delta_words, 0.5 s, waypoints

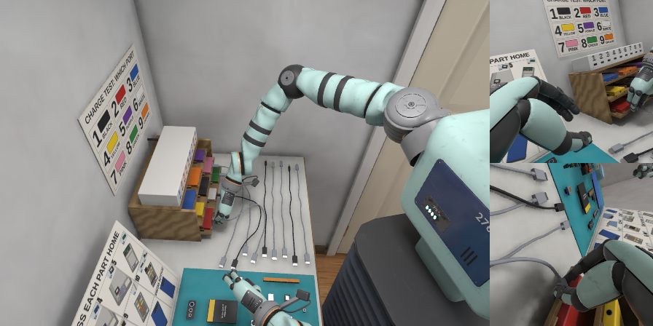R -85 829 567, -44 90 4, -11 -1 -99, 1, tips 16 29 104, 14 48 105, 5 38 53. L -8 732 328, -17 69 70, 84 47 -26, 26, tips 13 -20 104, 18 -58 105, 4 -58 105. Base. Camera 875, 0 71 70, 100 0 0

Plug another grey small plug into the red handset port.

R left 8 tipaway 0 close 1t499520491i503480490m500499501 L left 1 open 1t500500500i500500500m500501500 B500500500
